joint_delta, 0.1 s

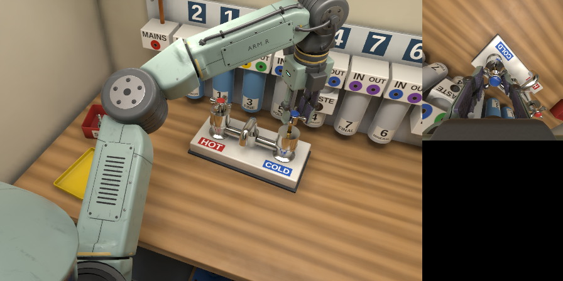R joints -20 118 83 69 -114 -105 87, 764 -183 176, 0 0 -100, -63 77 0, 37. Torso joints 583. Camera 154 -194 689, 65 23 -72, 34 -94 1

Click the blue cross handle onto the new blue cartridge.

R497498500504501501501463
